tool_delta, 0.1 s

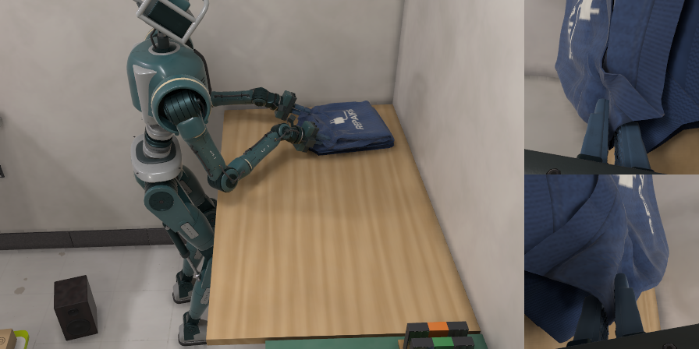R 202 1218 1840, 83 43 36, 43 -90 7, 8. L 141 1219 2050, 90 43 9, -43 90 -8, 8. Base. Camera 2079, -2 60 80, 100 3 0

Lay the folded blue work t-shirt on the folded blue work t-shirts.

R499496497501500500497 L500502498499500500498 B500500500
